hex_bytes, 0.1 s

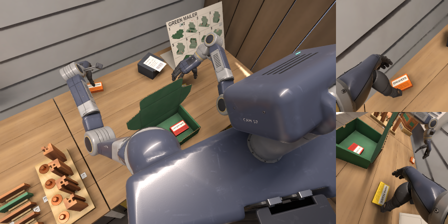R 149 774 659, -1 100 -1, -92 -1 -39, 96, tips 15 -12 123, 21 104 125, 4 106 125, -13 107 122, -28 105 102. L -343 786 662, 9 98 16, 31 12 -94, 84, tips 15 2 124, 21 -96 126, 4 -97 125, -12 -97 121, -28 -97 106. Base. Camera 896, 6 86 51, 100 -7 0

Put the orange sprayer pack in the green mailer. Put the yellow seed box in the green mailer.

7F48097FF8018077E5000800800800800800800800800800800800800800800800800800800800800800207800800800800800800800800800800800800800800800800800800
